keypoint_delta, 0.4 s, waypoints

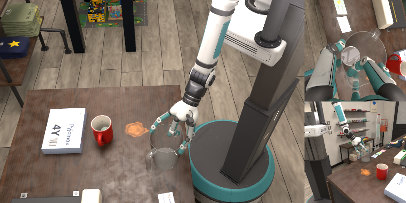R 63 911 596, -38 78 -50, -56 23 79, 118, tips 0 -53 155, -17 6 113, 47 64 149, -38 56 152, -48 -16 153. Camera 1048, -1 76 65, 100 1 0

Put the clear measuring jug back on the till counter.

R500518500492503512508496489t500523497i499500499m486476504r503494501l506502499
